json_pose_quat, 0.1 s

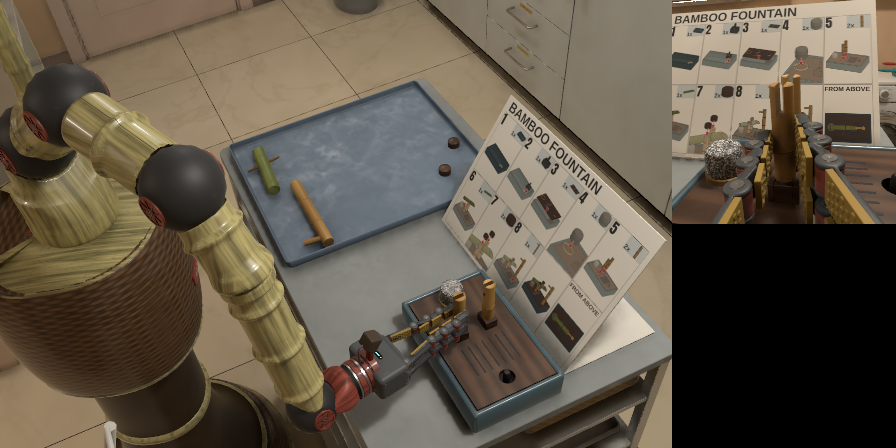R 664 -264 113, 88 47 -5, 47 -88 1, 19. Base. Camera 514 -993 1135, -1 70 -72, 99 -10 -12
{"arm": {"position": [0.664, -0.264, 0.113], "rotation": [0.165, -0.701, -0.177, -0.671], "gripper": 0.019}, "base": [0.000, 0.000, 0.000]}

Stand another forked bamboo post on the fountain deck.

{"arm": {"position": [0.663, -0.264, 0.110], "rotation": [0.165, -0.701, -0.177, -0.670], "gripper": 0.010}}
